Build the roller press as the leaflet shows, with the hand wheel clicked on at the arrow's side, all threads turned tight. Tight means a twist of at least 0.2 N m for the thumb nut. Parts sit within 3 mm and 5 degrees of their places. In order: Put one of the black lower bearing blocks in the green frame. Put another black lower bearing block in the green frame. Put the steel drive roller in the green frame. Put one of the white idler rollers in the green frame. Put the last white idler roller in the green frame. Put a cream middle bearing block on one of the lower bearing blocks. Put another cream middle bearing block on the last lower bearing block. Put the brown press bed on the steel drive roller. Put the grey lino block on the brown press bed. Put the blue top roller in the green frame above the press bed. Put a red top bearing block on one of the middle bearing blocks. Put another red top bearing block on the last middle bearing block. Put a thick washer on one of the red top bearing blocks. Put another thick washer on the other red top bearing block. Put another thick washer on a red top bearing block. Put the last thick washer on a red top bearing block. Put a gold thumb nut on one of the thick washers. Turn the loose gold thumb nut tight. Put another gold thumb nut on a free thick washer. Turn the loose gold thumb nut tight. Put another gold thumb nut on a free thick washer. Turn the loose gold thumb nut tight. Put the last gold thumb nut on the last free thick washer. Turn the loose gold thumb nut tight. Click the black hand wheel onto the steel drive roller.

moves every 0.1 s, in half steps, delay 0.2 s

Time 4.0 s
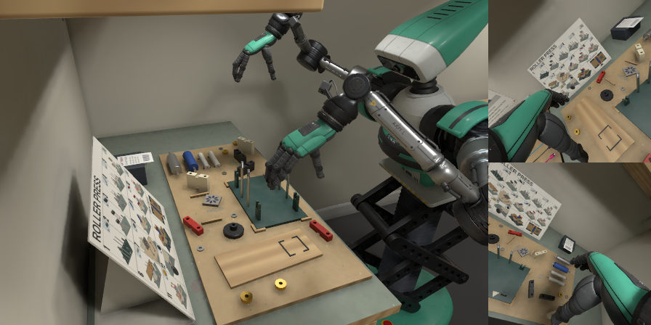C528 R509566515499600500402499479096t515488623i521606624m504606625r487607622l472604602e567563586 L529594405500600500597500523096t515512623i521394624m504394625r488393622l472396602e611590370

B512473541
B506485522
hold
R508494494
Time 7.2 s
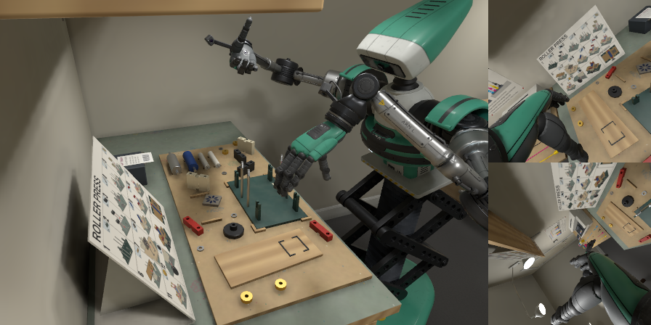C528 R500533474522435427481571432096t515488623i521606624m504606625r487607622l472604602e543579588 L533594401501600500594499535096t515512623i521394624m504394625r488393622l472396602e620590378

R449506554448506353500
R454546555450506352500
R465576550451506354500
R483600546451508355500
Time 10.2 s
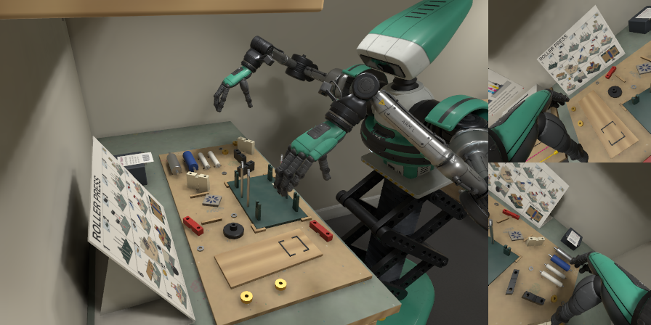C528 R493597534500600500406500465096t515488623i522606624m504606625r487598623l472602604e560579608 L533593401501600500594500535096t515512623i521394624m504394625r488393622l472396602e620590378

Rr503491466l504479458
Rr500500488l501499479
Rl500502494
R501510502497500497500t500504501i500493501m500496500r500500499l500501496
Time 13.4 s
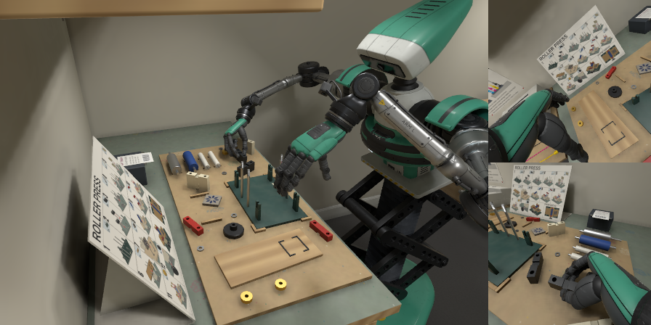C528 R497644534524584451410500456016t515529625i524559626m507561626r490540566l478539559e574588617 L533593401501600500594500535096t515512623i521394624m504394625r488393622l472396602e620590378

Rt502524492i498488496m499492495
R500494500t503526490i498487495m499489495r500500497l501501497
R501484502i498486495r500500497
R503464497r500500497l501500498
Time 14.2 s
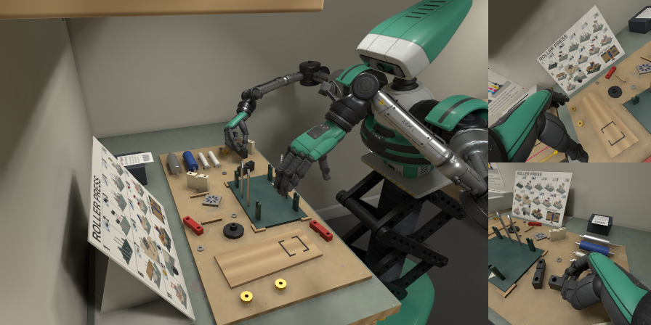C528 R498634532524584451410500456013t515532624i525558626m506560625r490540561l479540555e575587618 L533593402501600500594499535096t515512623i521394624m504394625r488393622l472396602e620590378

R555446400500504500500
R555446400500504500500
R557444400499506498500i496485494r500501499l500501498e450488475
R557444400e441482464
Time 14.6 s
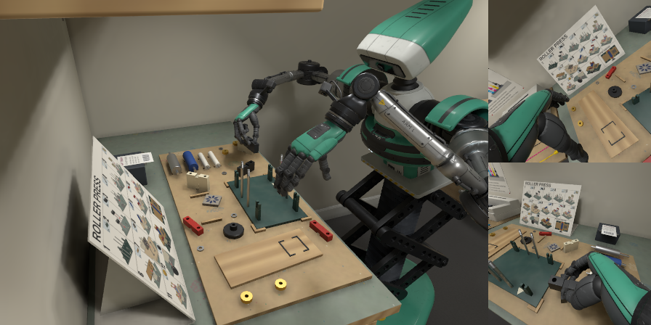C528 R508622514522584451409500460012t515532624i525558626m506560625r490541558l479541553e572587616 L533594401501600500594499535096t515512623i521394624m504394625r488393622l472396602e620590378

R555444400498504501500
R556448402500506500500r499501499
R556444402
R553456406499504498500
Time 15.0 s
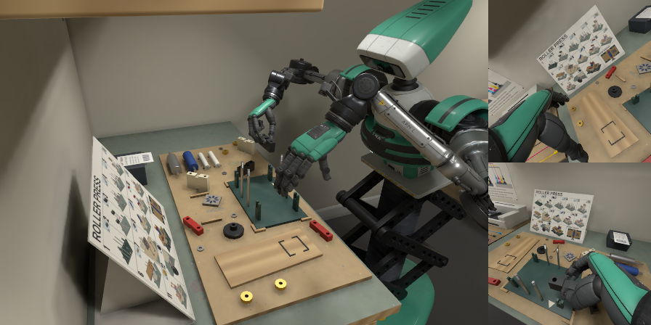C528 R518612496520584450407500462012t515532624i523558626m506559625r490541557l478542551e561584609 L533594402501600500594499535096t515512623i521394624m504394625r488393622l472396602e620590378

R546482419497504499500
R533508440
R518520471500502500500
R506520493e496500495
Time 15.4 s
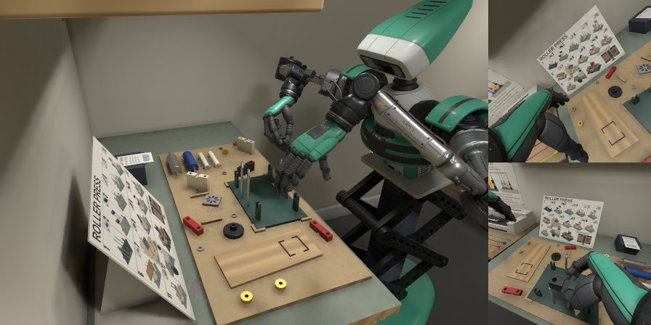C528 R530604476518584449406500466012t515532624i523558626m506559625r490542556l478542551e547579595 L533594401501600500594500535096t515512623i521394624m504394625r488393622l472396602e620590378

Re502498499
R501502502
hold
hold
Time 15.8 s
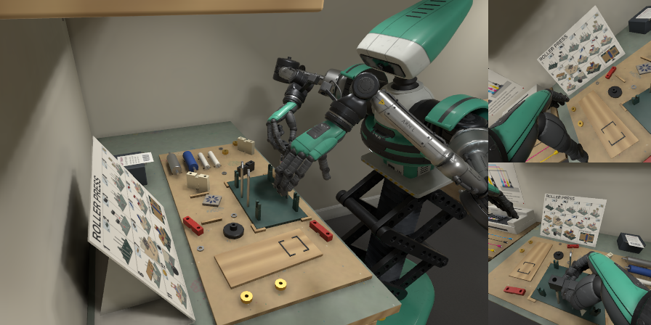C528 R531607473518584449406500467012t515532624i523558626m506559625r490542556l478542551e545578591 L533593402501600500594500535096t515512623i521394624m504394625r488393622l472396602e620590378

hold
hold
R498496501
hold
hold
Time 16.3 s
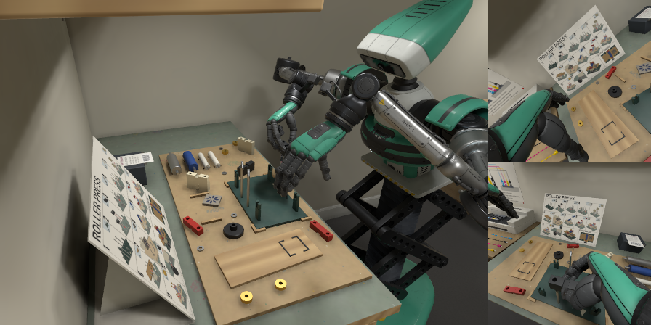C528 R531607473518584449406500467012t515532624i523558626m506559625r490542556l478542551e545579591 L533594401501600500594499535096t515512623i521394624m504394625r488393622l472396602e620590378

hold
R502500499499502498500
R502502499498506496500
R502506499498508494500
R500508500
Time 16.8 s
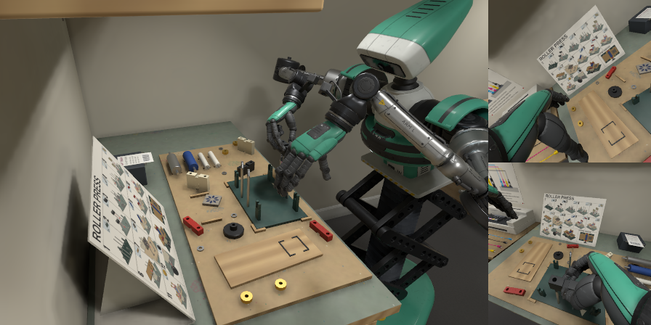C528 R531607473518584448405501468012t515532624i523558626m506559625r490542556l478542551e545579591 L533593401501600500594500535096t515512623i521394624m504394625r488393622l472396602e620590378

R500510500
R500512500
R500512500
R500510500
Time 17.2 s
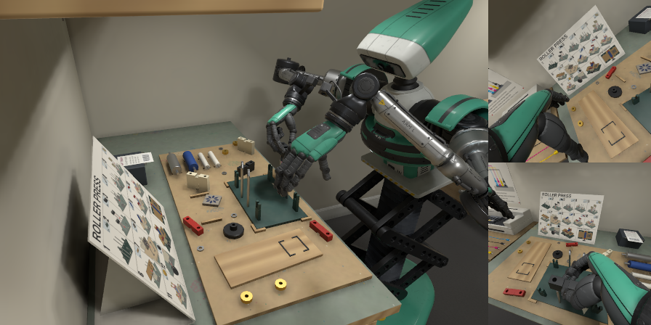C528 R531609473518583447404502470012t515532624i523558626m506559625r490542556l478542551e545579591 L533594401501600500594500535096t515512623i521394624m504394625r488393622l472396602e620590378

R501510502
R501510502
R500510500
R502510499
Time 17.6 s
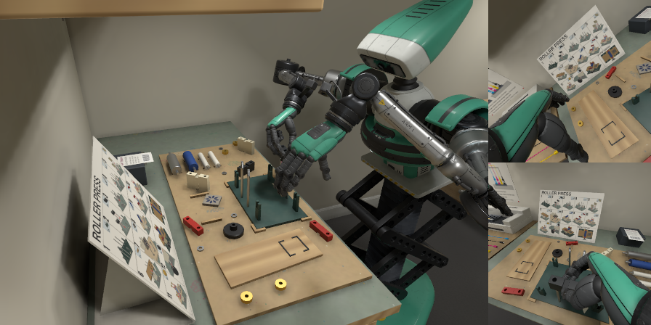C528 R531612473518583447404502471012t515532624i523558626m506559625r490542556l478542551e545580591 L533594401501600500594499535096t515512623i521394624m504394625r488393622l472396602e620590378

R502510499
R502510499
R500510500
R500510500
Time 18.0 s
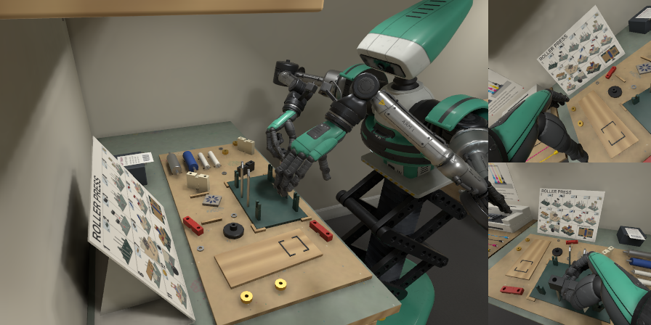C528 R531614473518583447404502471012t515532624i523558626m506559625r490542556l478542551e545581591 L533594401501600500594499535096t515512623i521394624m504394625r488393622l472396602e620590378

R501508502
hold
R500502500
hold
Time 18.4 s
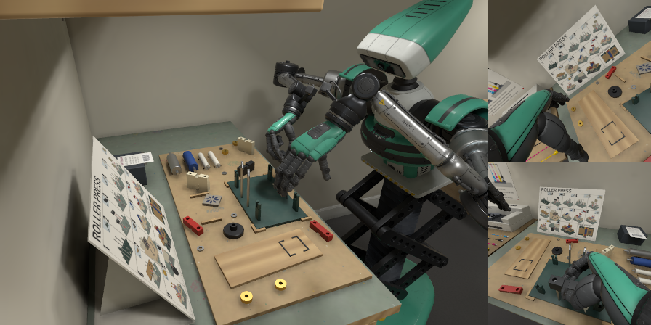C528 R531616473518583447404502470012t515532624i523558626m506559625r490542556l478542551e545582591 L533594401501600500594499535096t515512623i521394624m504394625r488393622l472396602e620590378

hold
R502512499
R503526501
R503542501e501510502
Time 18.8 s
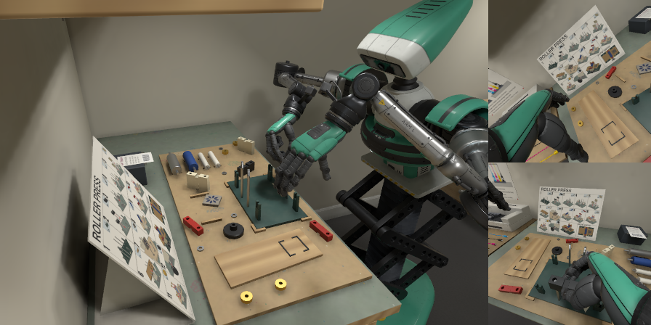C528 R531616473518583447404502471012t515532624i523558626m506559625r490542556l478542551e545583591 L533594401501600500594499535096t515512623i521394624m504394625r488393622l472396602e620590378

R500550500
R500556500
R500556500
R501556502
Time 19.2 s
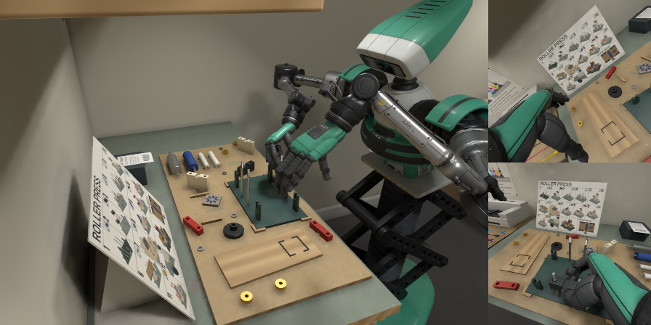C528 R531624473518583447405502470012t515532624i523558626m506559625r490542556l478542551e544585592 L533594401501600500594499535096t515512623i521394624m504394625r488393622l472396602e620590378

R500556500
R500544500
R502532499
R500520500
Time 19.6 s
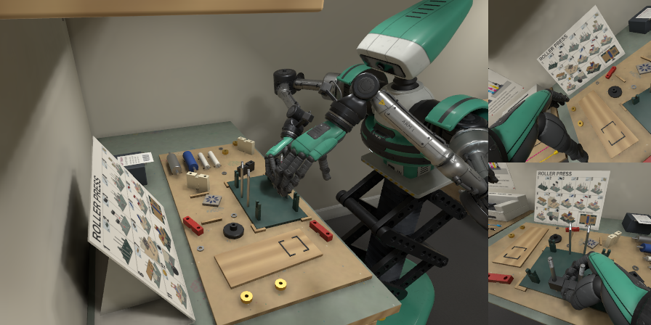C528 R531637473518583447405502470012t515532624i523558626m506559625r490542556l478542551e544590591 L533593401501600500594500535096t515512623i521394624m504394625r488393622l472396602e620590378

R501516502
R501510502
hold
Rt502523492m499488494r500501499
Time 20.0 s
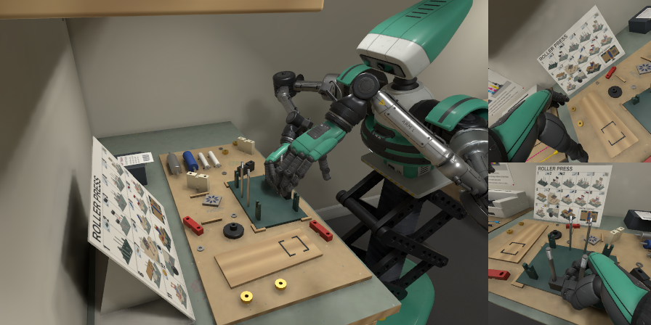C528 R531642473518583448405502470012t515532624i523558626m506559625r490542556l478542551e544593591 L533594401501600500594499535096t515512623i521394624m504394625r488393622l472396602e620590378

hold
Rt502518495i498489496m499491496r500501500
Rt501506499i500496499m500497499r500499500
Rt500500499i500501500m500501500
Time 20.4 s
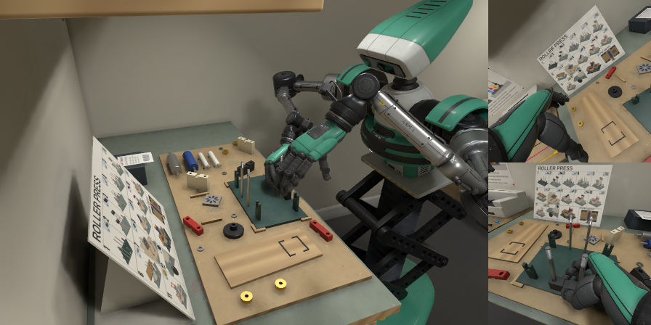C528 R531642473519583448405502470013t515531624i523558626m506559625r490543556l478542551e544593591 L533594401501600500594499535096t515512623i521394624m504394625r488393622l472396602e620590378

Rt500499499i500502500m501502500
Rt500499500i499502500m500502500
Rt500498500i500502500m500502500
Rt500495500i500507500m500506500r500500502l500499501
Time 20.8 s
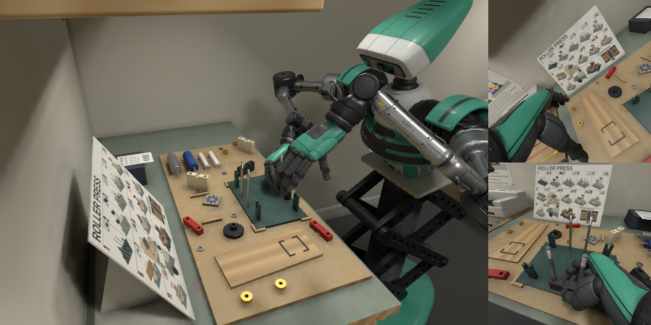C528 R530642473519583448405502470016t515529624i523560626m506561625r490542556l478542551e544593591 L533594401501600500594499535096t515512623i521394624m504394625r488393622l472396602e620590378

Rt500492500i500510499m500508500r500500504l500499502
Rt500495500i500508499m500507500r500499503l501498507
Rt500498500r500499506
Rl501497507
Rr500499504l500500506
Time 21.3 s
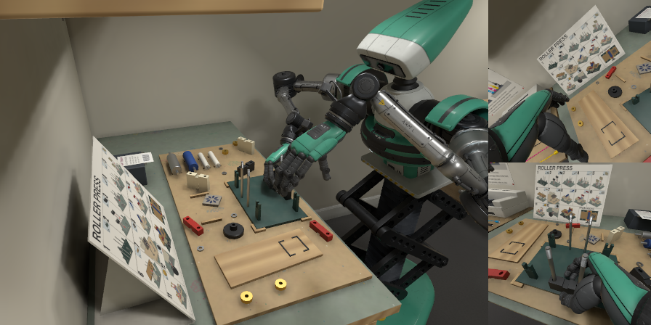C528 R531642473519583448405502470030t515523624i523568626m506568625r490542559l478541552e544593591 L533594401501600500594499535096t515512623i521394624m504394625r488393622l472396602e620590378

Rr500500502l500500506
Rr500500502l500501502
R500496500l500500499
R498484510l500501498e505484507
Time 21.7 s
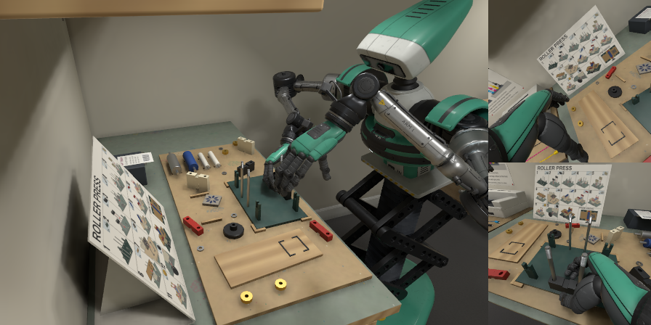C528 R531642473518583447405502470033t515523624i523570625m506570625r490540564l479539562e545593591 L533593401501600500594500535096t515512623i521394624m504394625r488393622l472396602e620590378

R493468520t500498500i501503500m500503500l500500498
R490442528
R488424533500504500500l501500499
R474424550500526500500i500501500
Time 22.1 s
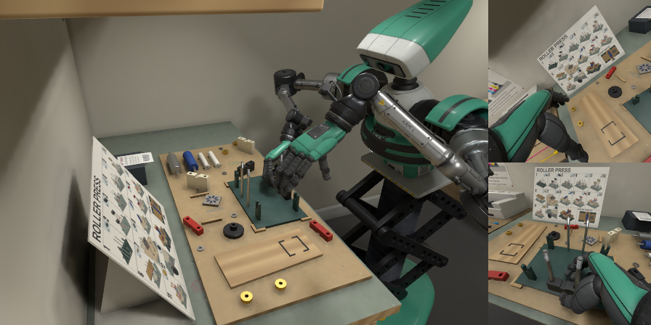C528 R530639475518583447404502471033t515522624i523571625m506571625r490540566l478539561e546591593 L533593401501600500594500535096t515512623i521394624m504394625r488393622l472396602e620590378

R461444562502550499500
R451470573503568501500
R444490578503578501500e504490505
R441500582503582501500
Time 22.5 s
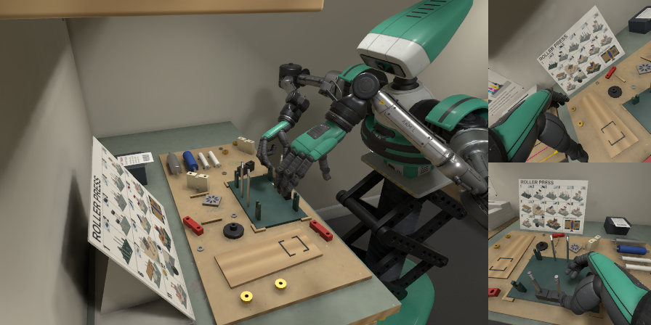C528 R524625485509583445401502488037t515521624i524573625m506573625r490540566l479539560e551586600 L533593402501600500594500535096t515512623i521394624m504394625r488393622l472396602e620590378

R441504582503582503500
R443522576503578503500
R449542565503570501500
R467556540503544501500e482514477
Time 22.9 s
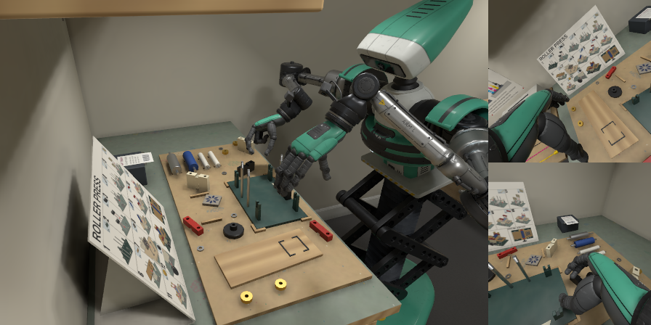C528 R511623501478583450409501542038t515521624i524573625m506573625r490540566l479539560e551585600 L533593401501600500594500535096t515512623i521394624m504394625r488393622l472396602e620590378

R487556516503518501500
R499536503
R501514502500502500500
R500502500
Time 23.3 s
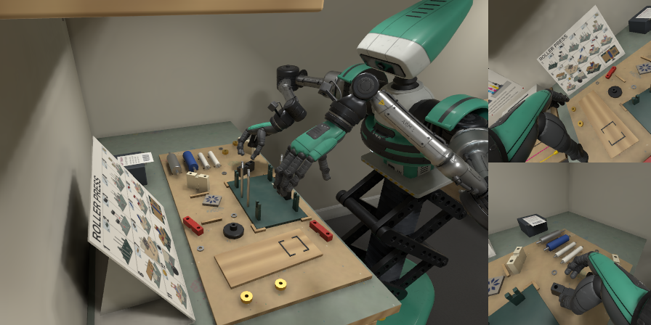C528 R504632511462584460427500569038t515521624i524573625m506573625r490540566l479539560e548588596 L533594401501600500594499535096t515512623i521394624m504394625r488393622l472396602e620590378

hold
hold
hold
R499516498
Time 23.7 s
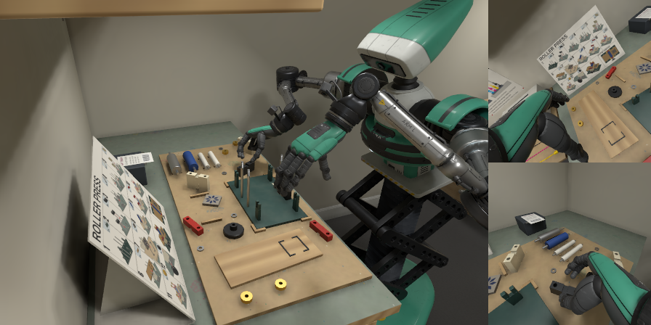C528 R504635511462584461428499570038t515521624i524573625m506573625r490540566l479539560e547589596 L533593401501600500594500535096t515512623i521394624m504394625r488393622l472396602e620590378

R499532498
R499538498
R500532500500498500500t500502500i500498500m500497500
R500522500t500504500i500496500m500495500
